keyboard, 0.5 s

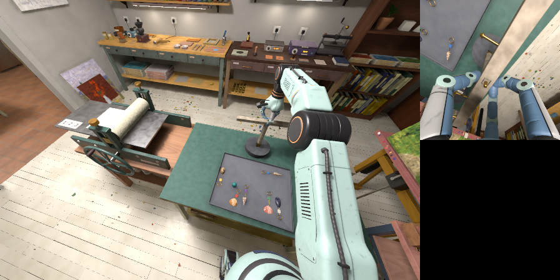R 318 524 573, -1 100 -5, 22 5 97, 17, tips 0 -26 145, 7 10 141, -6 10 141. Base. Camera 767, 0 77 64, 100 0 0

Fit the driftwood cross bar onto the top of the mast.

> z32 thumb 0 -27 6 index 26 17 8 middle -27 18 8
